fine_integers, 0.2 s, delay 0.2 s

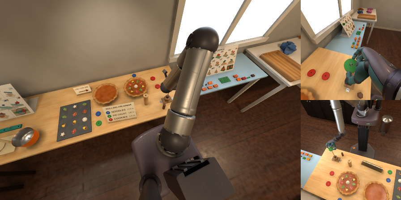R 482 -253 257, 57 -4 -82, -9 -100 -1, 31, tips 15 15 109, 16 77 109, 6 45 64, -10 42 57, -22 41 52. Base. Camera 5 127 983, 47 -20 -86, -39 -92 0
48159,-25273,25708,29833,-1372,9317,3051,1517,1532,10885,1574,7702,10938,625,4464,6436,-971,4186,5719,-2164,4064,5229,0,0,0

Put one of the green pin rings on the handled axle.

48182,-25274,19040,29839,-1374,9325,1547,1545,1828,10835,1589,7477,10950,624,4466,6427,-984,4131,5754,-2132,4066,5226,-1,6,0
